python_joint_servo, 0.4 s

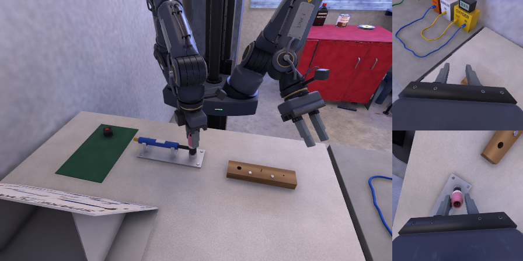R joints -39 51 -17 76 -5 64 84, 505 26 90, 0 0 -100, 80 60 0, 35. L joints 8 14 6 122 -105 44 -65, 494 364 149, 61 50 -62, 64 -77 0, 40. Torso joints 503. Base. Camera 944 154 519, -73 -19 -65, -24 97 -2
right.servo_j([-0.689, 0.888, -0.290, 1.329, -0.094, 1.114, 1.462])
right.gripper.move(0.035)
left.servo_j([0.141, 0.239, 0.105, 2.131, -1.835, 0.767, -1.129])
left.gripper.move(0.040)
torso.move(0.503)
base.move(0.000, 0.000, 0.000)

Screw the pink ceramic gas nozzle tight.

right.servo_j([-0.570, 0.875, -0.088, 1.323, -0.261, 1.137, 0.703])
left.servo_j([0.140, 0.240, 0.105, 2.131, -1.835, 0.768, -1.129])
